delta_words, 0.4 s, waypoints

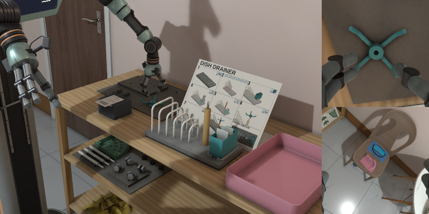R -264 376 804, 48 75 -44, -10 -45 -89, 126, tips 0 -75 146, 12 74 147, -12 74 147. L -29 743 1724, 0 100 0, 84 0 55, 50, tips 0 34 145, 12 -33 147, -12 -33 147. Base. Camera 1606, 1 43 90, 100 -1 0

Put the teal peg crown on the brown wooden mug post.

R right 0 tipaway 0t500500500i500500500m500500500 L left 2 down 60 away 1 tipaway 0 open 1t500500501i500500500m500500500 B500500500
